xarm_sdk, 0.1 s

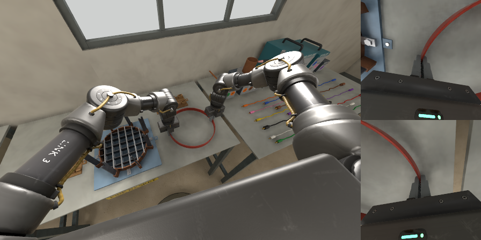R 559 -351 28, 0 0 -100, 11 -99 0, 3. L 525 -61 29, 0 0 -100, 12 -99 0, 3. Base. Head -15 53. Camera 124 -20 694, 58 -16 -80, -26 -97 0
right.set_servo_cartesian([559.0, -351.2, 27.7, 180.0, 0.0, 6.6])
right.set_gripper_position(25)
left.set_servo_cartesian([524.6, -60.7, 28.5, -179.9, 0.0, 6.6])
left.set_gripper_position(26)
base.move(0.0, 0.0, 0.0)
head.move(-15.0, 53.0)

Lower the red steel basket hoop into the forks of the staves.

right.set_servo_cartesian([558.3, -349.3, 73.3, 179.8, -0.2, 6.6])
right.set_gripper_position(0)
left.set_servo_cartesian([524.5, -61.4, 73.6, -180.2, -0.1, 6.4])
left.set_gripper_position(0)
